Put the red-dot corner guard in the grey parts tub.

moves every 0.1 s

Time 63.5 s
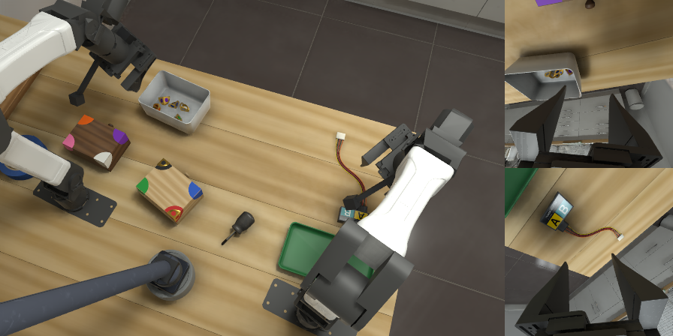C565 R567703336504591541433472568075 L427704400522591536424493564075

L500500500500500500473
L504499497501503499500
L511498493502508498500
L520496486504515497500
L529495479506522495500
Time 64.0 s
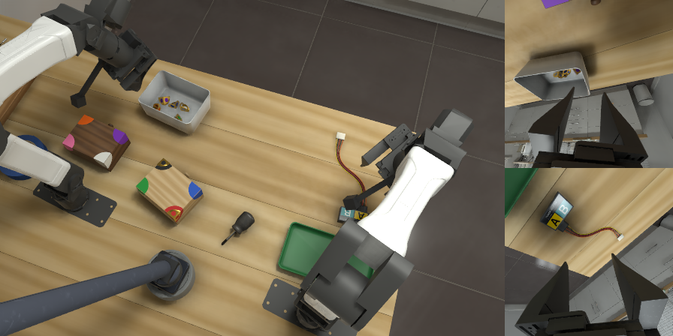C565 R567703336504591541433472568075 L432703397529589535433493574048

L533494470508528494500
L535494462508533493500
L534494455508536493500
L532495451507537493500
L528497447506538493500
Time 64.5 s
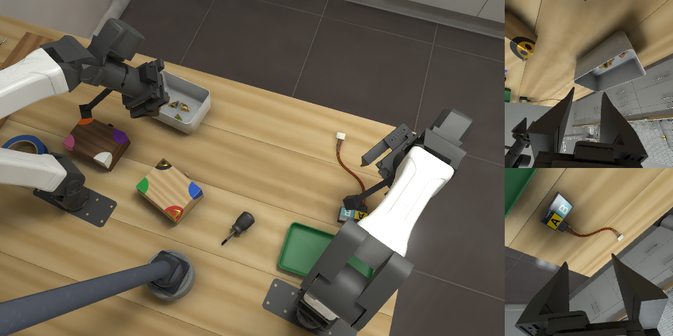C565 R567703336504591541433472568075 L448700377555581521481488597048

L525499445504539494500
L520501443503539496500
L516502443502539498500
L510504442501539501500
L505504445500538503500
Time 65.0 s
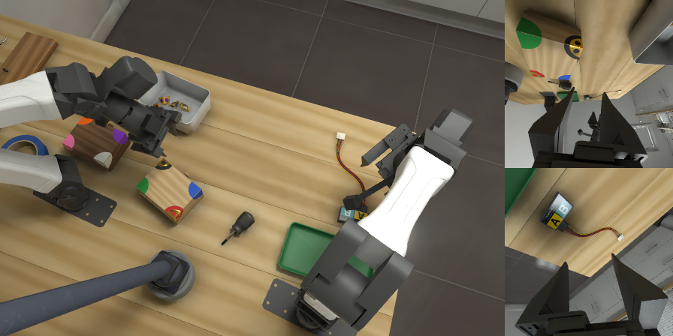C565 R567703336504591541433472568075 L458700350561578484543484589048

L502505448500538506500
L501504452500538507500
L500503456500539508500
L499503462500538509500
L498504469500535509500
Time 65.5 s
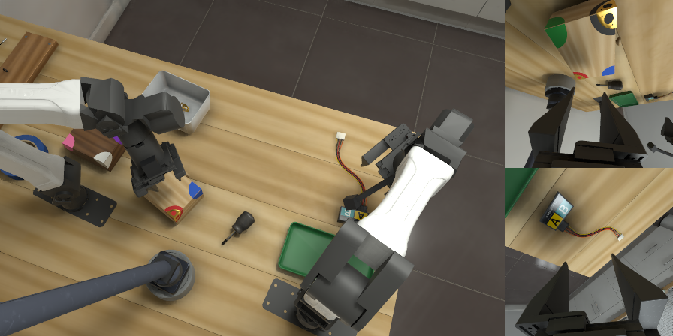C565 R567703336504591541433472568075 L458703330533583456586492550048

L497505475500530508500
L497505482500524506500
L499504488500520504500
L500504491500514502500
L500505493499507500500
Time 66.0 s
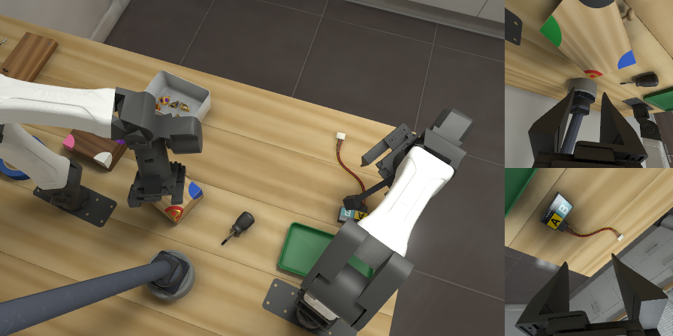C565 R567703336504591541433472568075 L457706322507586449599500513048

L500504494
hold
hold
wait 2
L499508496500500501500
L500513493500499502500
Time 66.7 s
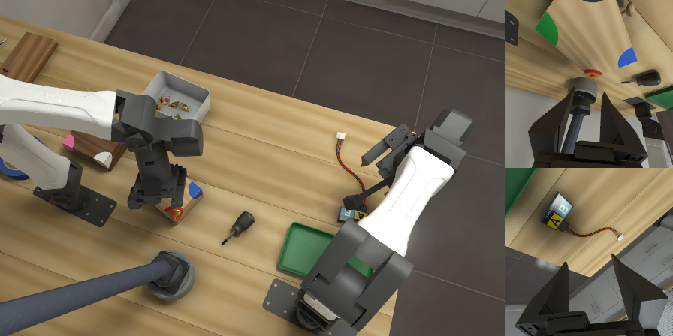C565 R567703336504591541433472568075 L457707321507586449599499512048

L501518492500498502500
L502521493500497502500
L501523495
L500522496
L500518498501499501500
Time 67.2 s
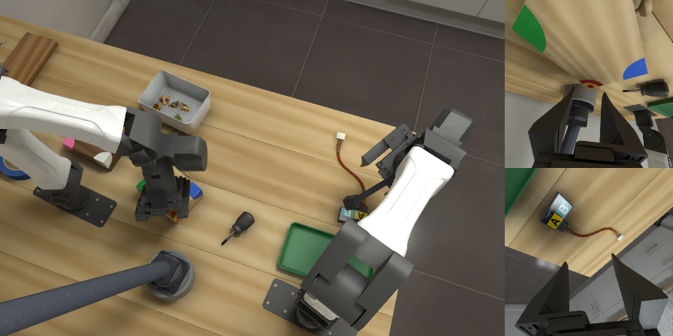C565 R567703336504591541433472568075 L458716318507585448599501515048

L499515499
L499511499
L498509499
hold
hold
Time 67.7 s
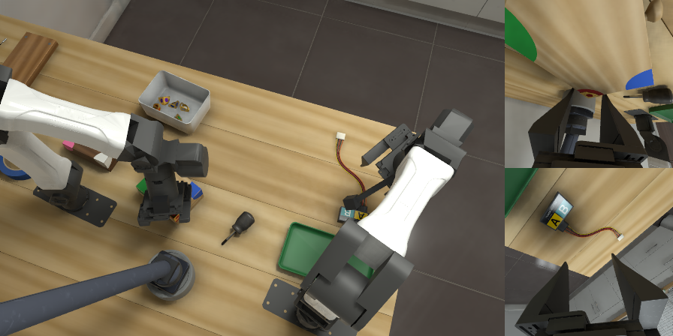C565 R567703336504591541433472568075 L458719317508586449599500515048

hold
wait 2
L499502500500500501497
L499500500500500500500
L499500499500500500497
hold
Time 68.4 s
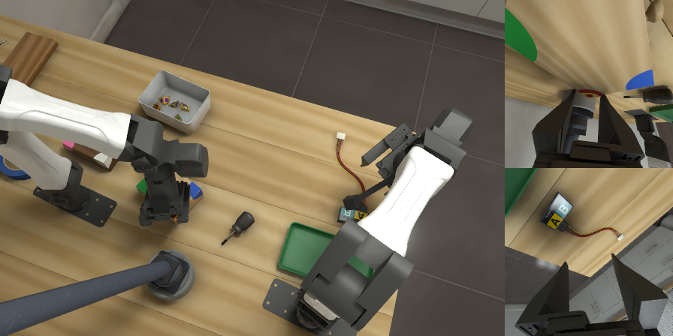C565 R567703336504591541433472568075 L458719317508585449599500515042

L499500500500500500497
hold
L499500499500500500497
hold
L499500500500500500497
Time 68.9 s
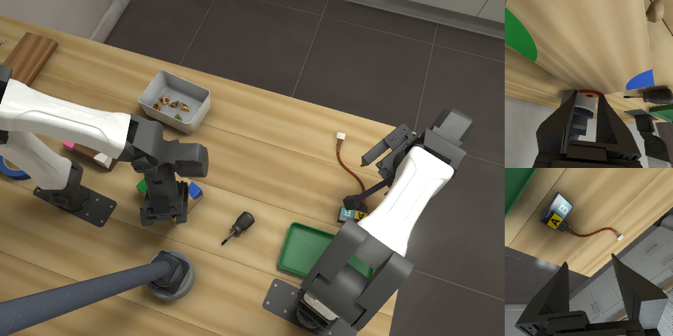C565 R567703336504591541433472568075 L458719317508585449599500516033

hold
L499500499500500500497
hold
L499500500500500500497
hold
hold
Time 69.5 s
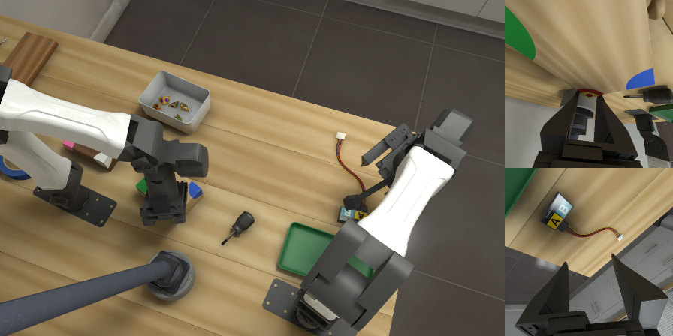C565 R567703336504591541433472568075 L458719317508585448599500516030

L499492498500500499496
L500483498500499498509
L502476500500496497500
L505473504500491496500
L507472510499485494500
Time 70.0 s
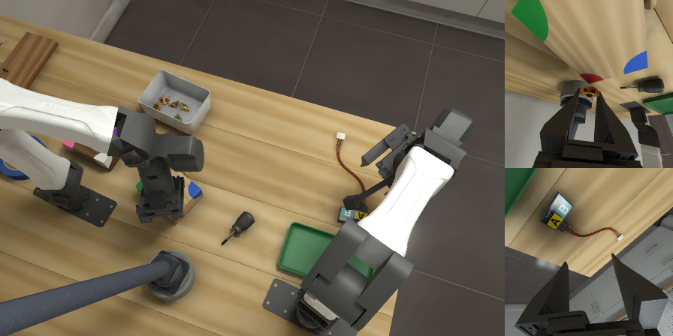C565 R567703336504591541433472568075 L459712318514585449597498523030

L508473518499480493500
L507475530500477494500
L507478539500477496500
L507483546500478498500
L507488551500480500500
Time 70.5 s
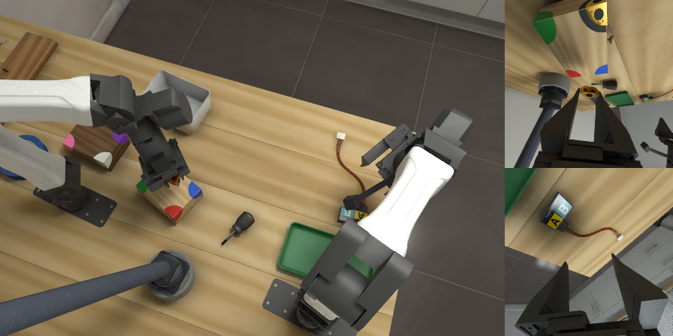C565 R567703336504591541433472568075 L461703335536583458582492556030

L507492552501482501500
L507494553501484502500
L505496554500485502500
L504498555500485503500
L504501554500485503500
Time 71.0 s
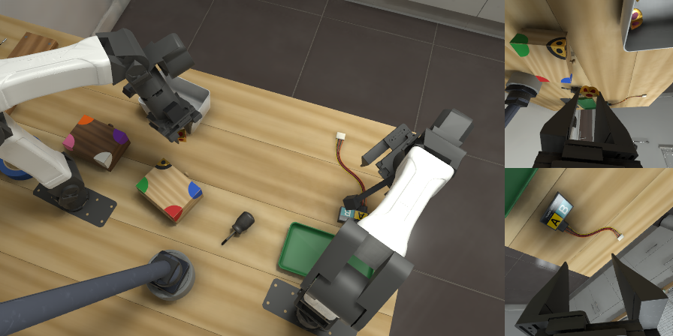C565 R567703336504591541433472568075 L464701358543585468567494574030

L504502555500485503500
L503504555499484503500
L503505552498484504500
L504506545498485503500
L504506536498488502500
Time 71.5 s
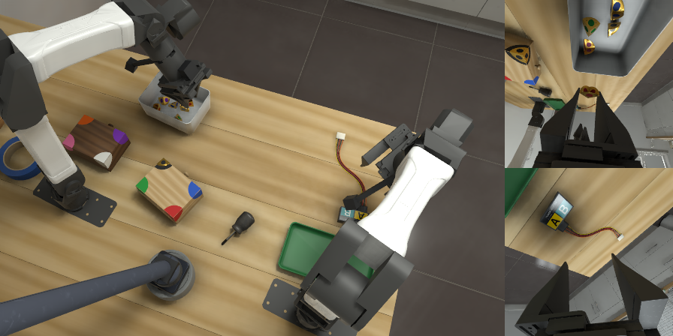C565 R567703336504591541433472568075 L466703384546586479544498590030

L503506526
L503504517
L502502509
L501501505500500500500
hold
hold
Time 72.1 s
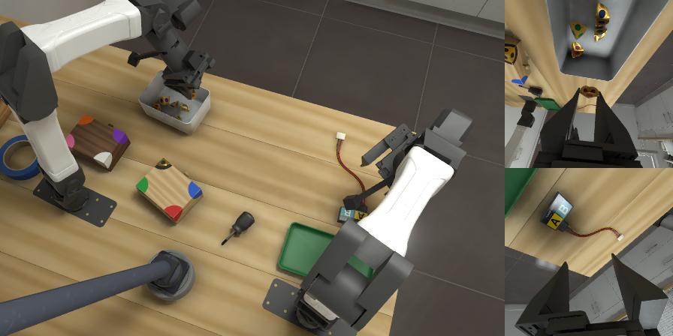C565 R567703336504591541433472568075 L466704390547586480540499591030

hold
L498509505
L496517508499500501500
L496526507
L497532504498501501500
L498535501498501501500
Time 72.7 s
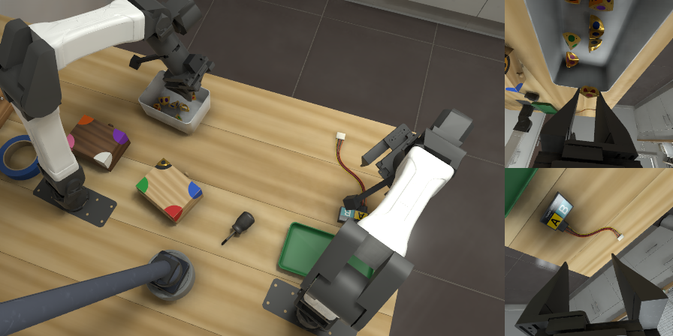C565 R567703336504591541433472568075 L465712392546587480540500591030

L499535500
L499529499
L498523499
L498517500
L498514499
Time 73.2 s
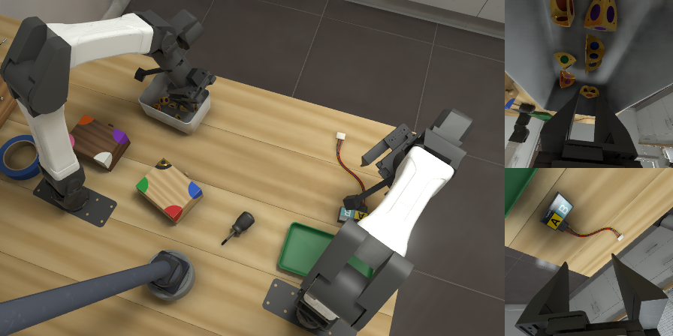C565 R567703336504591541433472568075 L465723393546587480541500591030

hold
hold
hold
L499505500499500500510
L499505500499500500506
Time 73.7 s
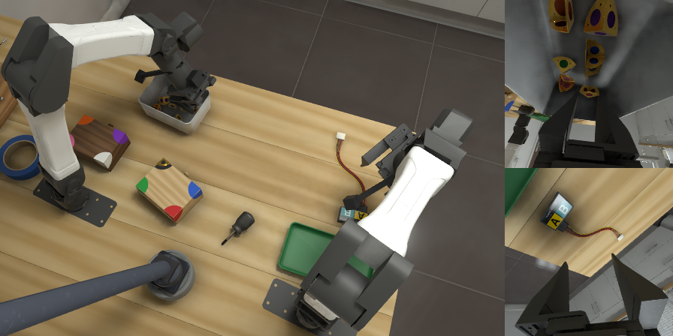C565 R567703336504591541433472568075 L465724393546587480540500591040

hold
L500504499
L500503499
L500494500
L499482500
L499464502
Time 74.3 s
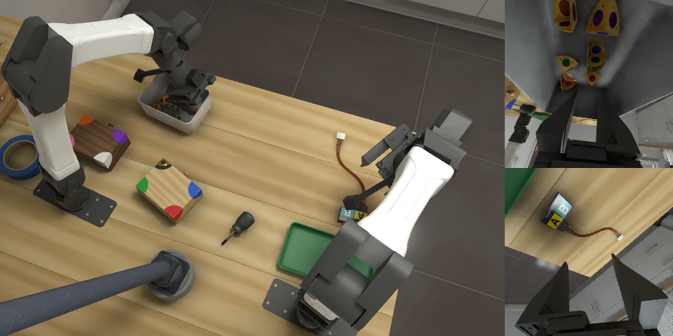C565 R567703336504591541433472568075 L464723392544587478540502591036

L497449504500500497500
L492439507499500491500
L486441508497500486500
L483455509496500486500
L484472507497500488500
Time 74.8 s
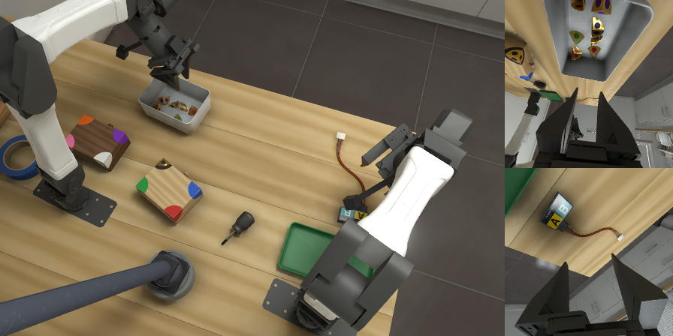C565 R567703336504591541433472568075 L460702395553581475540502592036

L490484504
hold
hold
hold
L501493501
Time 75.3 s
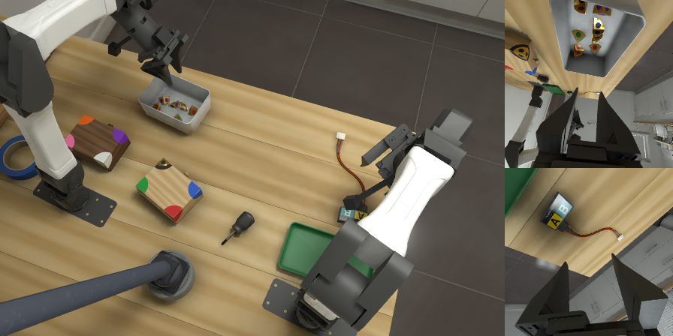C565 R567703336504591541433472568075 L456698396558576473540502592036

hold
hold
hold
hold
hold
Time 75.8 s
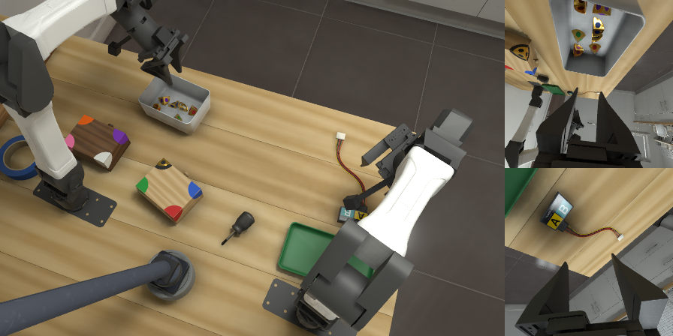C565 R567703336504591541433472568075 L456698396559576473540502592036

done
